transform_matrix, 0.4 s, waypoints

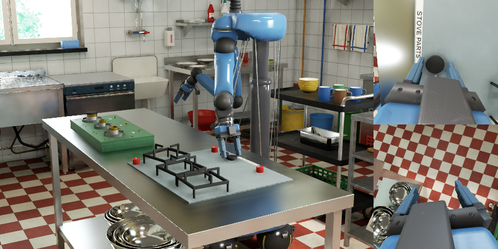R 396 -368 35, 51 -25 -82, -43 -90 0, 94. L 20 871 32, -18 29 -94, 86 51 0, 59. Base. Camera -46 2979 650, 12 -97 -23, -99 -12 -1
right matrix: 0.744 -0.433 0.509 0.396 -0.357 -0.901 -0.246 -0.368 0.566 0.001 -0.825 0.035; gripper: 0.094
left matrix: -0.479 0.860 -0.177 0.020 0.808 0.511 0.294 0.871 0.343 -0.003 -0.939 0.032; gripper: 0.059
base: 0.000 0.000 0.000

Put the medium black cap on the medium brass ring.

right matrix: 0.744 -0.433 0.509 0.396 -0.357 -0.901 -0.246 -0.368 0.565 0.001 -0.825 0.035
left matrix: -0.479 0.860 -0.177 0.020 0.808 0.510 0.295 0.871 0.344 -0.002 -0.939 0.026
